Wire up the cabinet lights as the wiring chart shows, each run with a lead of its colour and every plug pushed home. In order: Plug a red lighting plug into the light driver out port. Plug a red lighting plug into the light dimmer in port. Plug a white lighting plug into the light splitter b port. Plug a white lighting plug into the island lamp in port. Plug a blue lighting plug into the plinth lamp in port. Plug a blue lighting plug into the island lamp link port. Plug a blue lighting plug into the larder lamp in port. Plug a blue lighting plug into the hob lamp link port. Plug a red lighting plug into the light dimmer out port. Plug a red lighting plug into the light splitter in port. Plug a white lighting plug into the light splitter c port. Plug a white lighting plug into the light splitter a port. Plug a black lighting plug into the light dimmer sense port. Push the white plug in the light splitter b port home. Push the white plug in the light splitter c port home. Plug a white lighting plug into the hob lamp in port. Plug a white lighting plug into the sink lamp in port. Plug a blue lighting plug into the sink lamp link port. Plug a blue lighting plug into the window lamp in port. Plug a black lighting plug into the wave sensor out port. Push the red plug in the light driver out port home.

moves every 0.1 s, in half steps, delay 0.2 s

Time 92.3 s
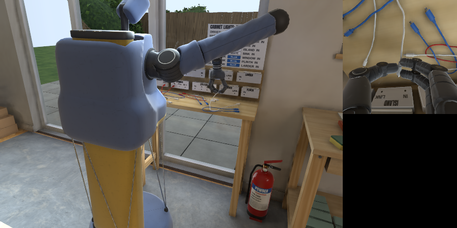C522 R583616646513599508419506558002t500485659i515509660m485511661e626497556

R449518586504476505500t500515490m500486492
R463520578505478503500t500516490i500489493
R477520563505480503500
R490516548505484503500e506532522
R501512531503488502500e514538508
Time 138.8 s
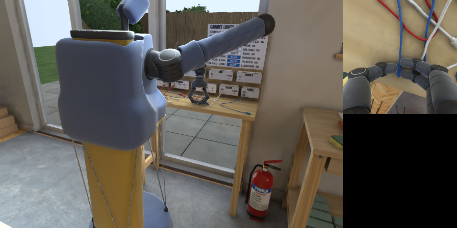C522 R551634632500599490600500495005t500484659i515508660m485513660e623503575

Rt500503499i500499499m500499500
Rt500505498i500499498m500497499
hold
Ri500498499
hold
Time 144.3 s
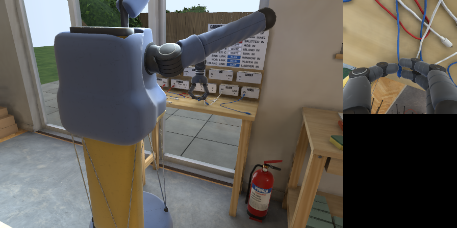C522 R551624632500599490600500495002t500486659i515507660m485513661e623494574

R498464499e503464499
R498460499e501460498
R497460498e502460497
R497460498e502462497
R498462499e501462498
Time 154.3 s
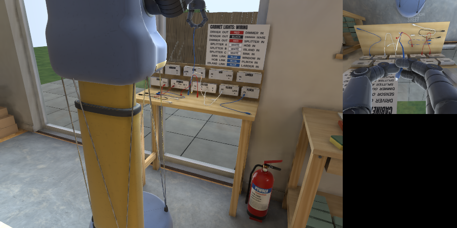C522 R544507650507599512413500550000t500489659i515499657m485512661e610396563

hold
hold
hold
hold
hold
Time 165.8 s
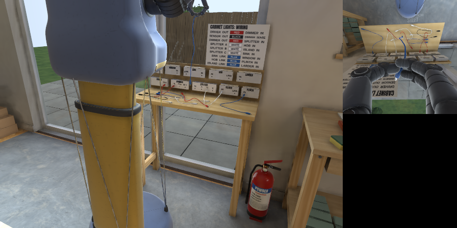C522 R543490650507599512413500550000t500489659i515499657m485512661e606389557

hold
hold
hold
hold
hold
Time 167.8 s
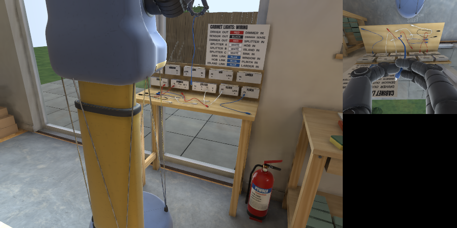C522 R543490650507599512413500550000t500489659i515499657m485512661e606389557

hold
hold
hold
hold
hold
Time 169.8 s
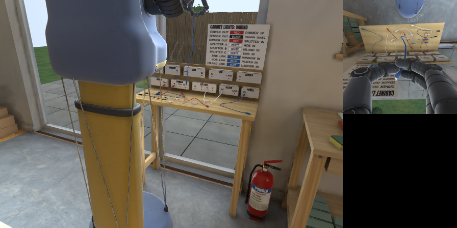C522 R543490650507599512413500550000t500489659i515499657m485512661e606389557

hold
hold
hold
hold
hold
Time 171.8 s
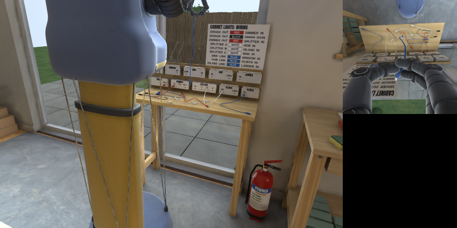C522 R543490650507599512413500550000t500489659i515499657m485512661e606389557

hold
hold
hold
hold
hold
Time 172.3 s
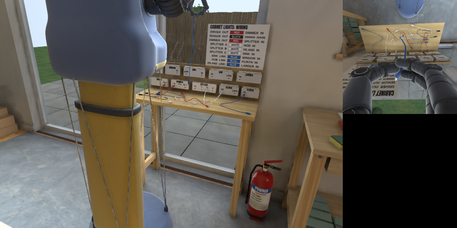C522 R543490650507599512413500550000t500489659i515499657m485512661e606389557

hold
hold
hold
hold
hold
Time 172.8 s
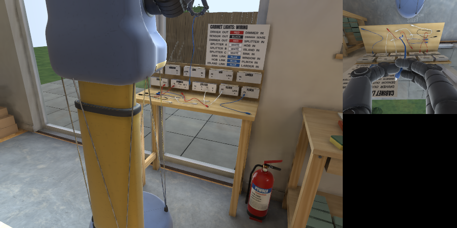C522 R543490650507599512413500550000t500489659i515499657m485512661e606389557

hold
hold
hold
hold
R511500493
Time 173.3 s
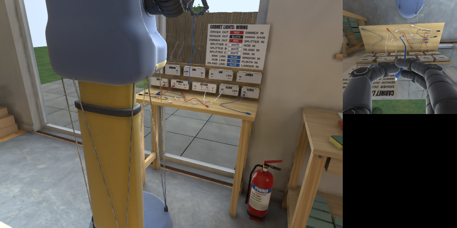C522 R543490650507599512413500550000t500489659i515499657m485512661e606389557

R529502487
R554506479e529524454
R576510473e536532440
R595514465e545546427
R607520461e548558422
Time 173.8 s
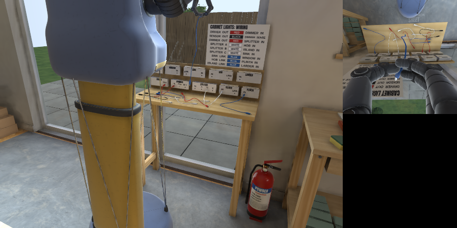C522 R555491646506599512413499550000t500489659i515499657m485512661e612394548

R612524459e547564421
R612528459e542566425
R611530461e538566427
R611532461e531560428
R612538459e521550429
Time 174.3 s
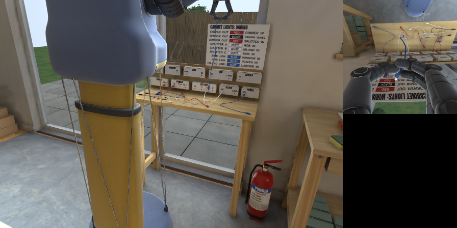C522 R589498635505599513413498550000t500489659i515499657m485512661e624412527

R612540459e516542430
R603538463e510536439
R591534468e509534450
R571528474e506528462
R548520482e505520475
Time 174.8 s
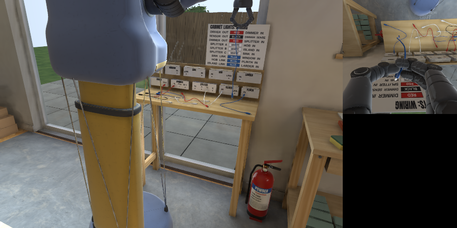C522 R616508626505599512413499550000t500489659i515499657m485512661e628424510

R527512490e504512486
R511508497e503508495
R501522498e506516497
R494542499e513534501
R479560504e516540509
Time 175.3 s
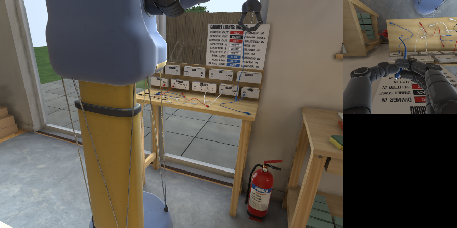C522 R622513624507599512413500550000t500489659i515499657m485512661e629428507

R464572509e513530517
R443580518e508510530
R425582528e505494547
R415584531e504492560
R410586531e503492569
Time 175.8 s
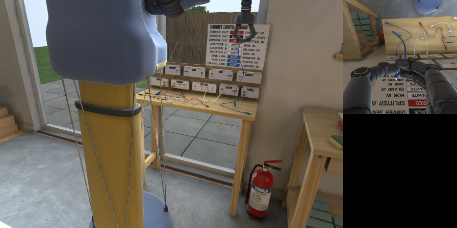C522 R610534629508599511413501550000t500489659i515499657m485512661e632432515

R411588529e501496577
R414588528e500498583
R413588530e496502593
R415586531e493506598
R425594528e495524599
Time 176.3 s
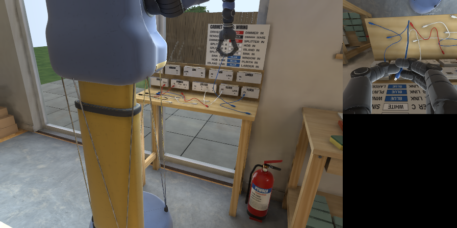C522 R587558637508599511414501550000t500489659i515499657m485512661e631428541

R442604524e497536591
R476610516e504550560
R515612506e513562526
R549606499e522568490
R570598492e526566471
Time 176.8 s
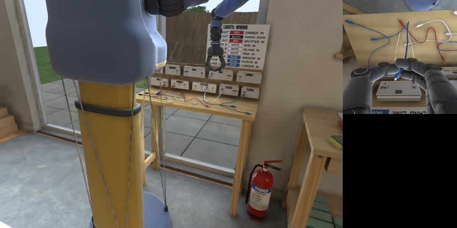C522 R581586642508599511413501550000t500489659i515499657m485512661e630438563

R579594488e525560461
R582592490e521556464
R584590499503502499500e515554479
R585584513e508546498
R576570529503500499500e507550504
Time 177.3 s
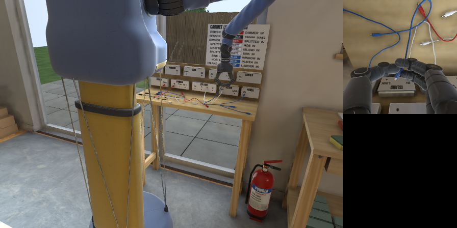C522 R603611642507599512414500551000t500489658i515499657m485512660e635453559

R564554538e508564498
R548536537e509562489
R532524528e506550490
R519512518e504538493
R509506512e503524490
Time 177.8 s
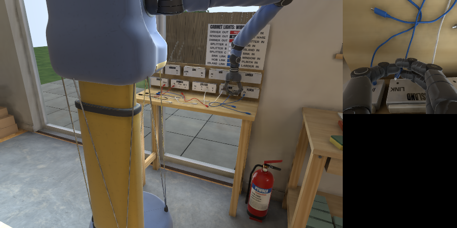C522 R617622650507599512414500550000t500489658i515499657m485512660e636467559

R504502505e503522490
R502502501e504520486
Re502514492
Rt500512492
hold
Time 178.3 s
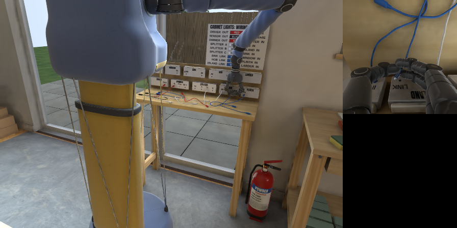C522 R618623651507599512414500551000t500489658i515499657m485512660e637473557

hold
R494498494500498500500
R493496489499496502500e504510486
R488496481499494502500e505514475
R485498477497492501500e505518475
R479510476497488501500e503524479
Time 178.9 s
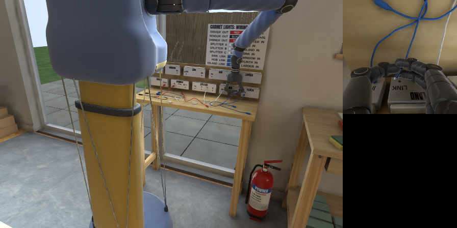C522 R617622650506599512413500549000t500489658i515499657m485512660e637474554

R477520480496486502500e502532485
R482530487e499532497
R489534491e498536499
R493530496e498532499
R498522496500500500500e498526499
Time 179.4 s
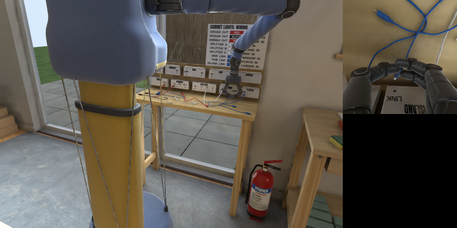C522 R613628645504599510409500541000t500489658i515499657m485512660e638482551

Re499512497
R498502499
hold
hold
hold
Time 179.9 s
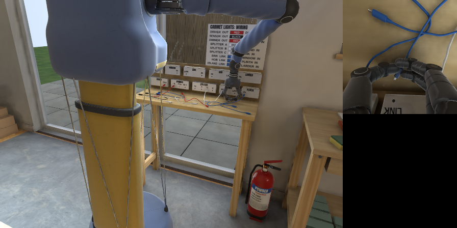C522 R613631644504599510409500541000t500489658i515499657m485512660e638485551

R498504499
R498510499
R498512499
R498510499
R498510499
R497508501t500514491m500486493
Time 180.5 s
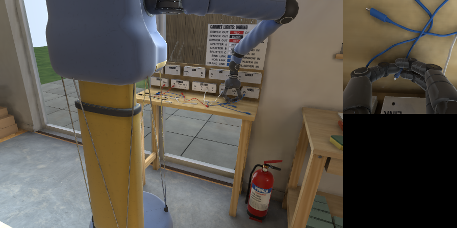C522 R613633644504599509409500541000t500489658i515499657m485512660e638486552

R497506501
R497508498
R498500499
hold
hold
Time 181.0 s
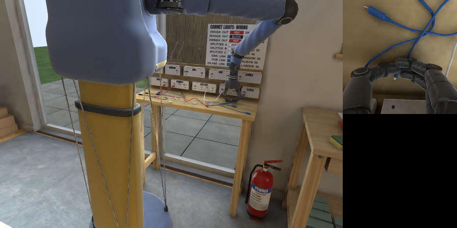C522 R613634644504599510409500541000t500489658i515499657m485512660e637487552

hold
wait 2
R497498498t500513491i500494496m500487493
R497496498t500507495i500501499m500493496
Rt500496498i500512501m500502498
R497496501t500489501i500515502m500508500
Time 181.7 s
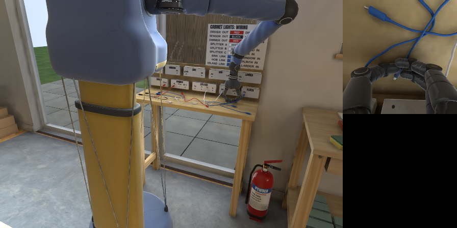C522 R613634644504599510409500541000t500489658i515499657m485512660e638486551

R497494501t500488501i500515502m500509500
R498490499t500490501i500519503m500509501
R498488499t500497500i500511502m500504500
R497486498i500505501m500501500
R493486491m500499500
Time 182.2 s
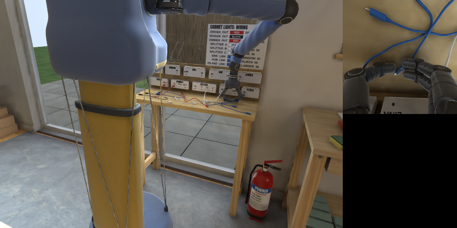C522 R613632644504599510409500541022t500477659i515521660m485521660e638486551

R492488486
R494492490
R496498495
hold
hold
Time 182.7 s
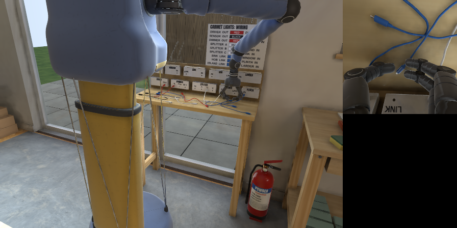C522 R612629643504599510409500541021t500478659i515521660m485521660e638485548

R496500495
R494500490
R494500490
R497500494
R498500496
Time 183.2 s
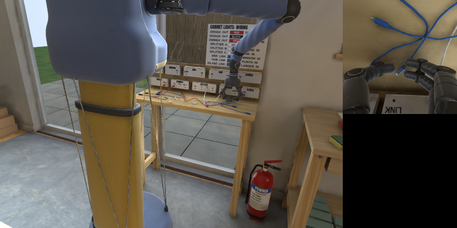C522 R612630641504599510409500541021t500478659i515521660m485521660e638485547

hold
hold
hold
R497486501
R496472500
R493474500498512499500
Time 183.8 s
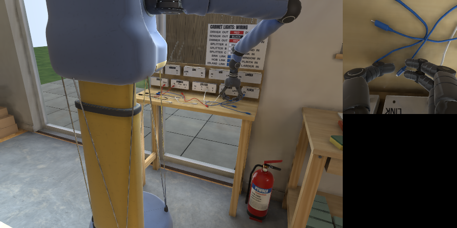C522 R612629641504599510409500541021t500478659i515521660m485521660e638485547

R488484500498526499500e499494509
R484488504499538497500e498494520
R481490505499546497500
R481494505500550500500
R483498506500546500500
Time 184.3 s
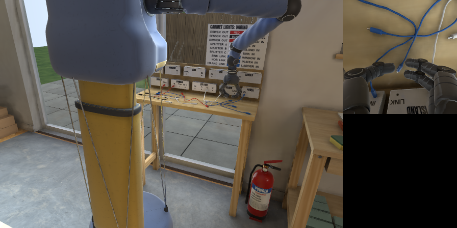C522 R608624642507599508426500567020t500478659i515521660m485521660e638483549

R488506505498538499500
R492518505498528499500
R500524504500518500500
R502526504501512498500
R502520501
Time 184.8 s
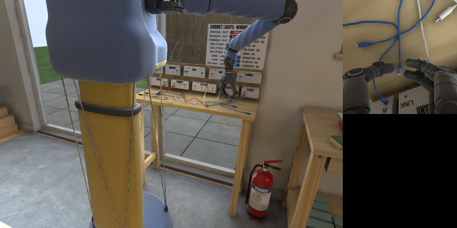C522 R607627643509599505446501584020t500478659i515521660m485521660e637486554

R500512500500504500500e500502504
R500504500e501494503
hold
hold
hold
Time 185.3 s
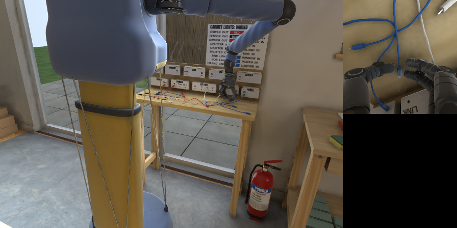C522 R608630644509599505449501586020t500478659i515521660m485521660e637487556

R499502497500496500500
R503506499500492500500
R504508500502488501500
R505508503
R505508503500496500500
R502508504
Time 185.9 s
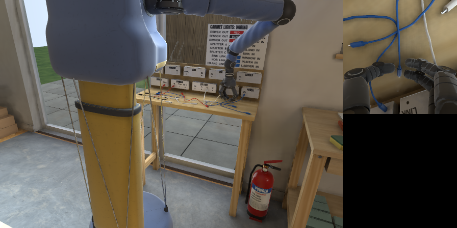C522 R609631644508599506444500583020t500478659i515521660m485521660e637487555

R502508504
R503506502
R502504501
R501504503
R501504503
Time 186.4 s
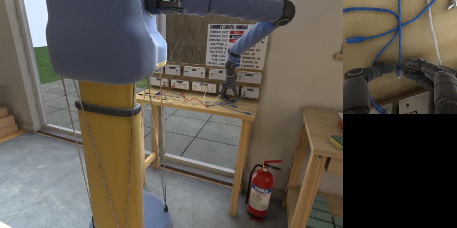C522 R610633645508599506443500582020t500478659i515521660m485521660e637488556

R501506503
R502506501
R502506501
R502506501
R497498498
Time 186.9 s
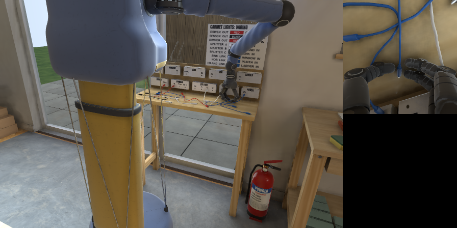C522 R611634646508599506443500582020t500478659i515520659m485521660e636489557

Ri500501502
R497500498
hold
hold
hold
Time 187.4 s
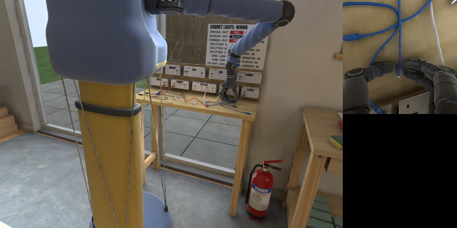C522 R611634646508599506443500582020t500478659i515520660m485521660e636489556

Rt500505500i500495500m500495500
R497502498
Rt500505500i500495500m500495500
R497500498t500504500i500495500m500495500
Rt500503500i500496501m500495500
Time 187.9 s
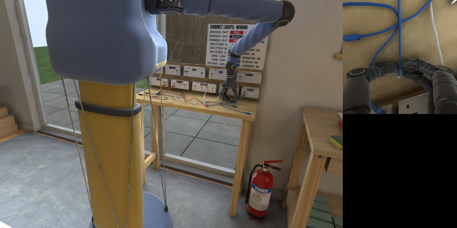C522 R611634646508599506443500582010t500483659i515515659m485516660e636489556

Rt500503500i500496501m500495500
Rt500499500i500495501m500500499
R498502499i500495500m500501499
Ri500494500
Rt500503498i500499499m500497499
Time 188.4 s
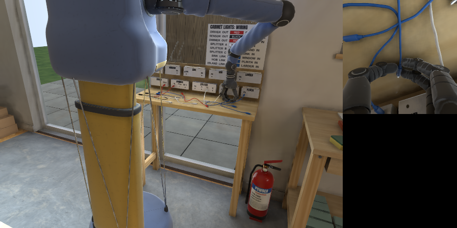C522 R611634646508599506443500582007t500482659i515510660m485514660e636489556

Rt500506497i500498498m500495498
Rt500509495i500497497m500493497
Ri500496497m500493497
hold
hold
